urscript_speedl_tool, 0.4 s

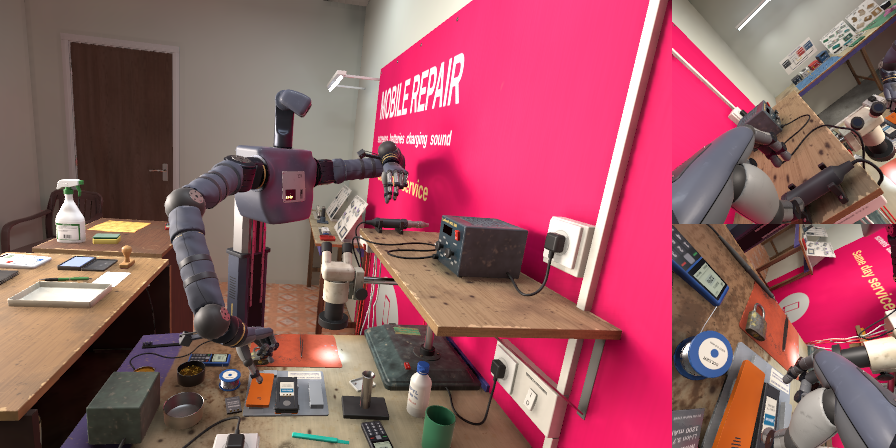R -128 558 835, 48 88 -1, 19 -9 98, 40, tips 15 9 124, 15 85 126, 6 43 74, -10 40 66, -21 39 59. L 192 160 1230, 3 94 -33, -9 34 94, 46, tips 15 -16 124, 24 -77 126, 6 -77 125, -10 -40 66, -21 -39 59. Base. Camera 630, 2 21 98, 100 -9 0

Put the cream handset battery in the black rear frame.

speedl(in_tool([0.031, 0.005, -0.053, 0.24, 0.15, 0.63]), a=5) # right
rq_move(151) # right
set_thumb([0.000, 0.000, 0.000]) # right
set_index([0.000, 0.000, 0.000]) # right
set_middle([0.000, 0.000, 0.000]) # right
set_ring([0.000, 0.000, 0.000]) # right
set_little([0.000, 0.000, 0.000]) # right
speedl(in_tool([0.000, 0.000, 0.000, 0.00, 0.00, 0.00]), a=5) # left
rq_move(133) # left
set_thumb([0.000, 0.000, 0.000]) # left
set_index([0.000, 0.000, 0.000]) # left
set_middle([0.000, 0.000, 0.000]) # left
set_ring([0.000, 0.000, 0.000]) # left
set_little([0.000, 0.000, 0.000]) # left
set_base([0.000, 0.000, 0.000])
